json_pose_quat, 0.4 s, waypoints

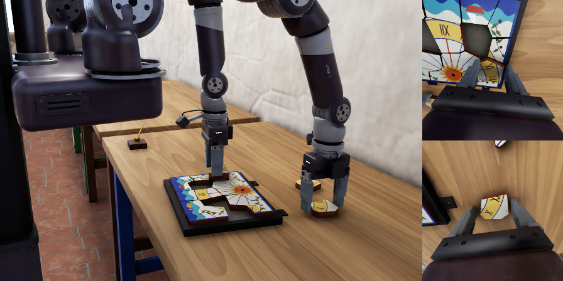R 506 -213 24, 0 0 -100, 99 -16 0, 78. L 357 36 58, 0 0 -100, 28 96 0, 55. Base. Camera -136 -828 431, 47 84 -29, 87 -49 1
{"right": {"position": [0.506, -0.213, 0.024], "rotation": [0.000, 0.762, 0.647, -0.002], "gripper": 0.078}, "left": {"position": [0.357, 0.036, 0.058], "rotation": [0.002, 0.140, 0.990, -0.001], "gripper": 0.055}, "base": [0.000, 0.000, 0.000]}

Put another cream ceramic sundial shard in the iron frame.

{"left": {"position": [0.357, 0.035, 0.053], "rotation": [0.001, 0.136, 0.991, 0.000], "gripper": 0.042}}
